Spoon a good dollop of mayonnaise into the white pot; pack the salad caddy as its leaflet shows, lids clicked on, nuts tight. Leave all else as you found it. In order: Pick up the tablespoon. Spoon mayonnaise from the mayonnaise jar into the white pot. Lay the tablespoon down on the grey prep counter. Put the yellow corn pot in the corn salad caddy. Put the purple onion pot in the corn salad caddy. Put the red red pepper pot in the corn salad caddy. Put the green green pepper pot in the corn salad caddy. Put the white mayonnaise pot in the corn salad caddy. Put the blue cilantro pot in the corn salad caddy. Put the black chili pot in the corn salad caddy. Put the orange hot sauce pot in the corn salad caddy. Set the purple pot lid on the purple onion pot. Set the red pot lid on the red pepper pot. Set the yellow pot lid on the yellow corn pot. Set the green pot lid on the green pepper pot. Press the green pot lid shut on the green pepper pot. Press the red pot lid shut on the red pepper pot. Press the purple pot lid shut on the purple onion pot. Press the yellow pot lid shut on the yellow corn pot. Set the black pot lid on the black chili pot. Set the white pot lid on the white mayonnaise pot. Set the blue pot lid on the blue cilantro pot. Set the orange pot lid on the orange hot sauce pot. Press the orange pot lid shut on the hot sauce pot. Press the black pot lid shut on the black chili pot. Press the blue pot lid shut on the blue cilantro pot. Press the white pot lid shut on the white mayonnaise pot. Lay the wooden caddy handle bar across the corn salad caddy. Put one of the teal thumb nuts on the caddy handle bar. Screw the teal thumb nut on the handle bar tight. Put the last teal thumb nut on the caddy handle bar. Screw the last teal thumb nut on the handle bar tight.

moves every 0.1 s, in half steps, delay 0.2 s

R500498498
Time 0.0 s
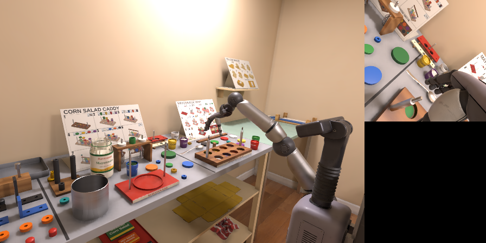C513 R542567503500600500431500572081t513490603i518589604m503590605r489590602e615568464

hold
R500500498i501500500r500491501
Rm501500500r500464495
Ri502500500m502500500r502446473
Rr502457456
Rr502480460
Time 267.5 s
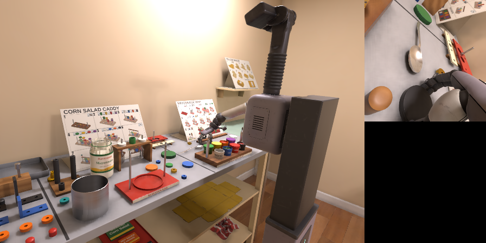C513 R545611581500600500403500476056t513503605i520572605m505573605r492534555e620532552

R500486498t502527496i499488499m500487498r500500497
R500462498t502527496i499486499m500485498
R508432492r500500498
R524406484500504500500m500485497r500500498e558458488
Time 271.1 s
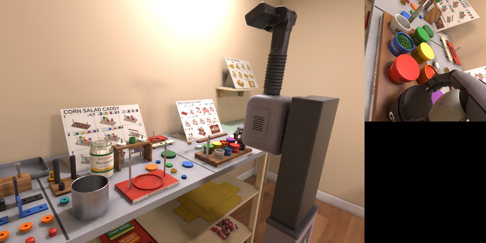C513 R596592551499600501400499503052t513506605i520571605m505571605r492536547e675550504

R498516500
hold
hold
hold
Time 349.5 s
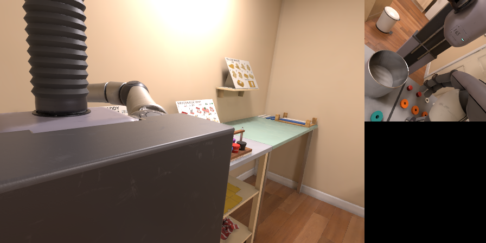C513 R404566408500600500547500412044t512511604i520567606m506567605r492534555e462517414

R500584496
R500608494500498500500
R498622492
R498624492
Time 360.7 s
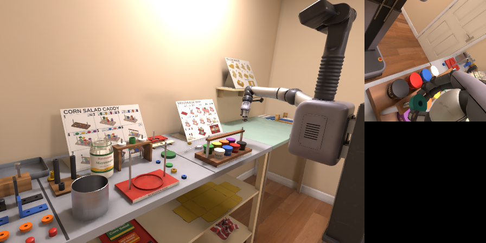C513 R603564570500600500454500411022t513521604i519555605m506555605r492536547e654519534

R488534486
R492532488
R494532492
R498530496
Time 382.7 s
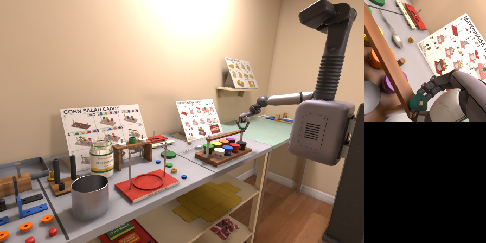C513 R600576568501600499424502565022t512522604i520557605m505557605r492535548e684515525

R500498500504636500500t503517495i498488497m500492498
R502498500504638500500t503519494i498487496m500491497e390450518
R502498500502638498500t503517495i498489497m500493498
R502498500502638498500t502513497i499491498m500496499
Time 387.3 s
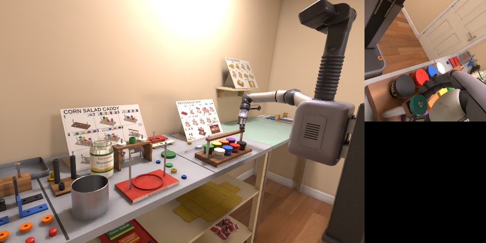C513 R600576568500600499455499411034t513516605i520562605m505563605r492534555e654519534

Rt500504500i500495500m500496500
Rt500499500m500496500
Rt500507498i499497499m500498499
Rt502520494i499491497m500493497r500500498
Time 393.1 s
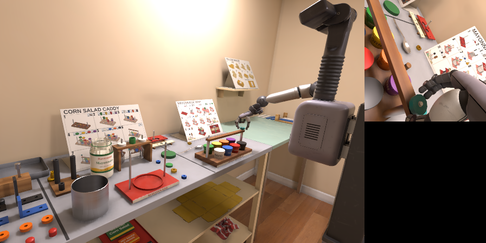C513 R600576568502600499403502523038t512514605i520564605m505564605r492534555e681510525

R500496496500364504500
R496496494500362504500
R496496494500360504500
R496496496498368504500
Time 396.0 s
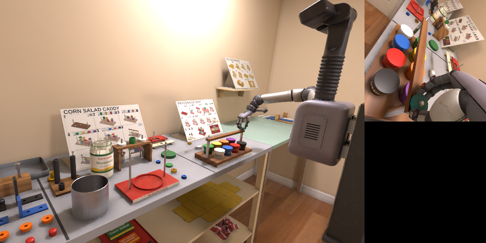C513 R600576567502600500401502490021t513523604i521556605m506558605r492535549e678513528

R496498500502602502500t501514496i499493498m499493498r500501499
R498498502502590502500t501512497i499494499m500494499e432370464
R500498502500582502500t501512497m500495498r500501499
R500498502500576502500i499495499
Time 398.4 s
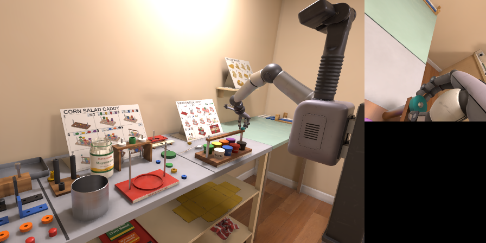C513 R600576568500600501590499545022t512521605i520554605m505556605r492536547e604491498

R504500498498474500500t499498500i500502500m500502500
R502500498498434500500t500497500i500503500m500503500
R502498496498396500500t500497499i500504500m500504500
R500498494498376500500t500495499i500508500m500506500r500499502
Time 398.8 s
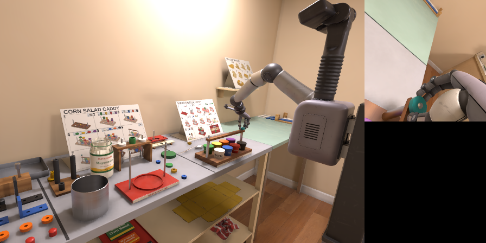C513 R600576569500600501584500555028t511517605i520556605m505558605r492536547e604489497

R500498494498366500500t500497499r500498505
R498498494498364500500r500498506
R496500494500364500500t501501500r500498505
R496500494500364502500m500501500r500499504
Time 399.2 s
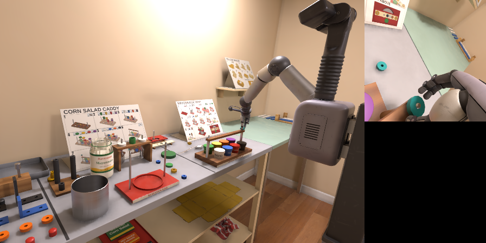C513 R600575569501600499528500596039t512513604i520564605m505564605r492534551e611480493

R496500494500380502500
R498498494500404502500
R498498496500426502500
R498498496500440502500
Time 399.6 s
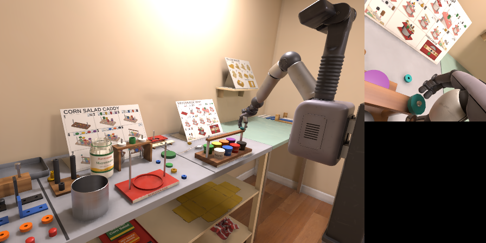C513 R600576568501600499461501592038t512514604i520564605m505565605r492533555e628475502

R498498498500444502500e696550586
R498498500500442500500
R498496500502432500500
R500496500500426502500
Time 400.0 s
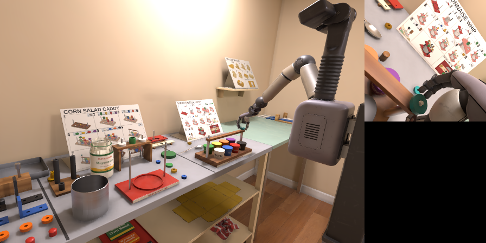C513 R600576568501600499432501574038t512514604i520564605m505565605r492533555e656481515

R500498498500416502500
R502498496500404502500
R504498496500390502500
R504498498500378502500
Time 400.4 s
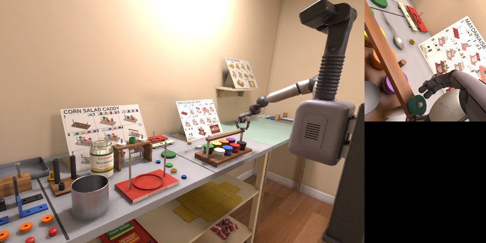C513 R599576568501600499407501538038t512514604i520564605m505565605r492533555e679505524

R502496498500370502500
R498496496500364504500
R494496496500362504500
R494496494498362504500
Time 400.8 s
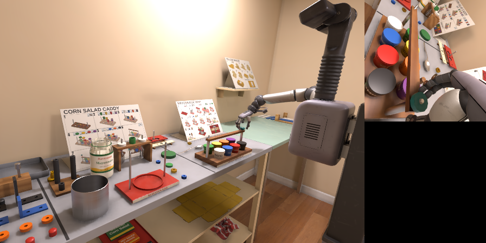C513 R601576568502600500404502471038t512514604i520564605m505565605r492533555e674514529

R496498494498368504500
R498498494498404502500
hold
hold
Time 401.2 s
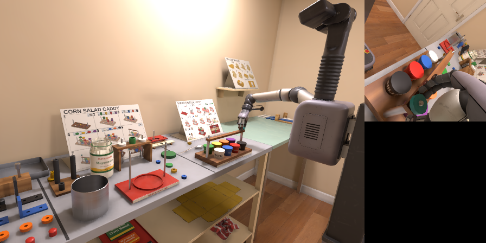C513 R600576568500600499447500415038t512514604i520564605m505565605r492533555e655517534

R502496498500494500500
hold
hold
hold
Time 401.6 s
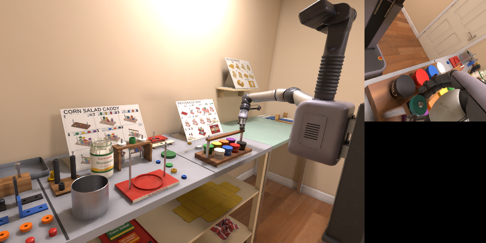C513 R600575568500600499455499411038t512514604i520564605m505565605r492533555e652517534

Rt500505500i500495500m500492500
R498498496m500491500
Ri500495500m500495500
Rt500504500i500495500m500496500
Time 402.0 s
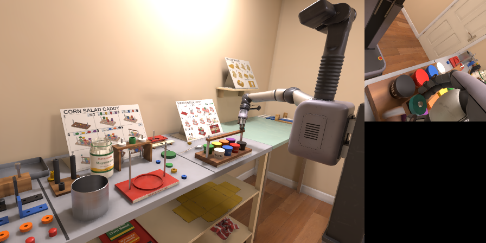C513 R600575568500600499455499411029t512518604i520560605m505558605r492533555e652517534

Rt500504500i500495500m500501500
Rt500501500i500497500
Rt501511497i499495498m500494498
R500498498502506500500t502523493i498490497m499488496r500500498
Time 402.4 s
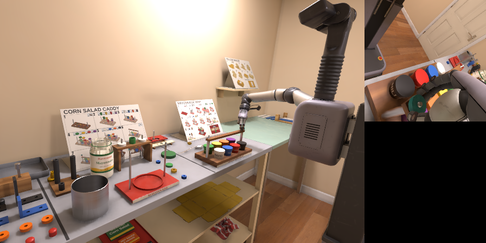C513 R600575568500600499455499411024t513520604i520556605m506557605r492533555e652517534

R500498498502542500500t504532487i498485495m499484494
R500498498502586500500r500500497
R500498498500620500500i498484494m499484493e620490482
R500498498500634500500t502528489i498485495m500485494r500500498
R498498498500638502500t501523491i498487496m500487495r500500498
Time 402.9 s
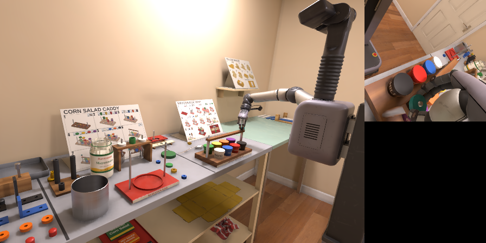C513 R600576568501600500433501426021t513522604i520555605m505556605r492533552e663515532

R498498498500638502500t501520494i498490497m500489496r500500498
R498498498500632502500t501516495i498491498m499490497r500500498
R496498498500624502500t500514496i499493498m500491497r500501498
R496498498502610502500t500512497m500492498
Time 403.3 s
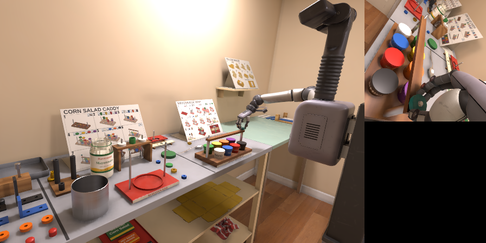C513 R600576568502600500400502493021t513522604i520555605m505556605r492533550e679512527

R498498498502594502500t500511497i499494498m500493498
R500498500500580502500t501511497i499496499m500494498r500501499e418374460
R502498500500574502500
R502500500500568502500t502516496i499494499m499492497r500501499
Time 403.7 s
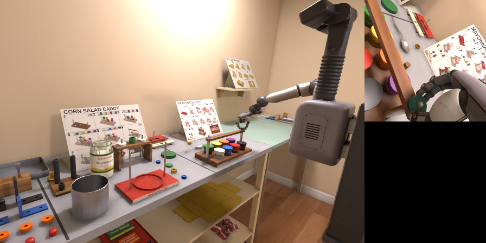C513 R599576568501600500416501554022t511520604i520555605m506556605r492535548e674495521

R502500498500562500500t503519495i499492498m499491497r500501499e280390412
R500498498498558500500t502521494i498490497m499489496e280432406
R500496500500554500500t502519494i498491497e314468416
R500498500500554502500t502518495m500490496
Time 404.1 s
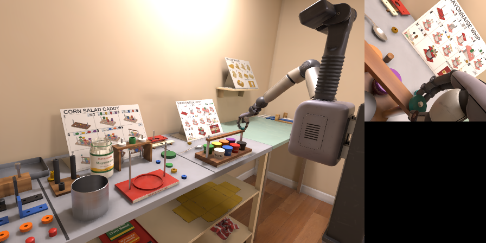C513 R599576568501600500437501578021t512522604i520555605m505556605r492536547e643477509

R500498500502558502500t501516495
R500498500502580500500i499493498m500491497
R500498500500606498500t501515496m500492497
R502498500500626498500
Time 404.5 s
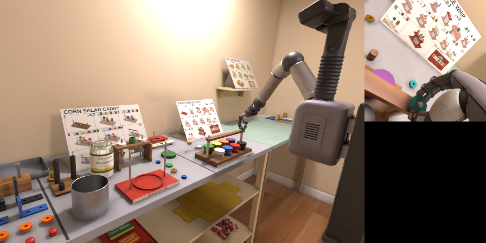C513 R599576568500600499464500593022t513521604i520555605m505556605r492536547e622476499

R502498498500636500500t501515496i499494499m499493498e438534480
R502498498500640500500
R502498496500640500500i499495499
R502500496500640500500t501514497m500494498e460560532
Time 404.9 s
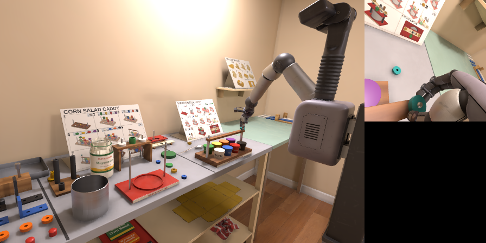C513 R600576568500600500540500592022t512520604i520554605m505555605r492536547e611481494

R500500496500632500500t501512497i499497499m500495498
R500498494500596498500t502511498
R500498494498554498500t504510498i499498499m500495498
R500498494498522500500
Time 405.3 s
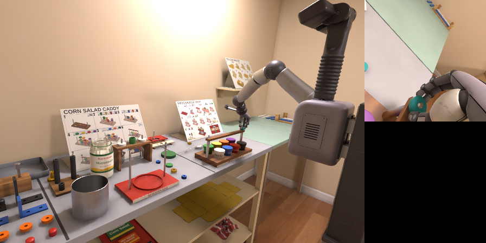C513 R600576568500600500591500542023t509520604i520554605m505556605r492536547e605490499

Rt506511498i499496499m500493498
R500498496t506513497i499494498m500492497
Rt506516496i499492498m500491497
Rt503508498i499496499m500496498
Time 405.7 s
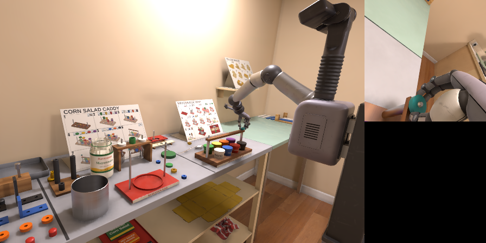C513 R600576568500600499594500533022t510521604i520555605m506556605r492536547e605492501

Rt499500500i500501500m500501500
R500498500502476500500t500498500i500502500m500502500
R500496500502436500500t500497500i500503500m500503500
R500496500502396500500t501496500i500504500m500504500e524446462
R500496498500372500500t501494500i500507500m500507500r500499502
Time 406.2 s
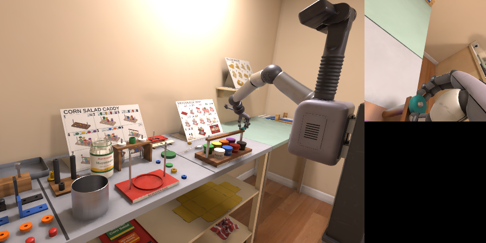C513 R600576568500600500590500544027t509518604i520558605m506558605r492536547e605490499

R498498494500362500500t502494500r500499504
R498498494500360500500t502497500r500499504
R496498494500360500500t502500500r500499505
R496498494500360500500r500499504
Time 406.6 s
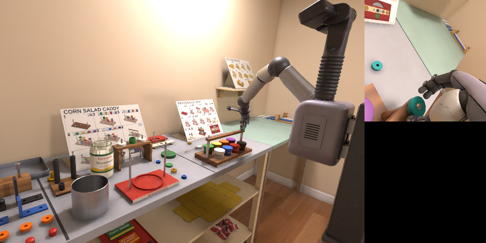C513 R600575569500600500538500593039t511512604i520564605m506565605r492535550e611481494

R496498494500374502500r500499504
R498498494500402502500
R498498496500426502500e590488550
R498500496500442500500
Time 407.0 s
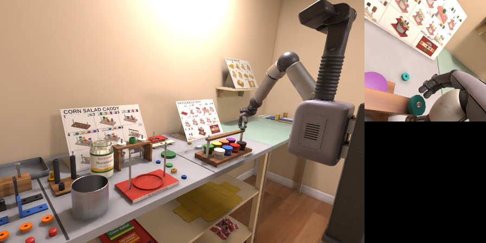C513 R600575568500600500468501595039t512513604i520564605m506565605r492534555e623476499

R498500498500450500500
R498500498500450500500e692538588
R500498500500446500500
R500496500500438502500
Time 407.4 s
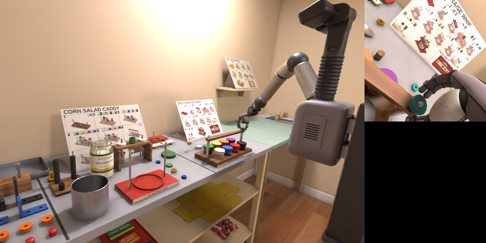C513 R599576568501600499441501581039t512514604i520564605m506565605r492534555e643477509

R502496498500432502500
R500496496500424502500
R498498494500412500500
R500498496500400500500
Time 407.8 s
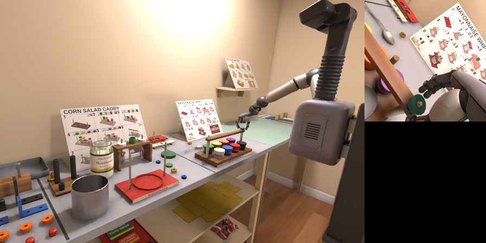C513 R599576568501600500416501555039t512514604i520564605m506565605r492534555e675496522

R502498498500410502500
R502496498500440504500
hold
hold
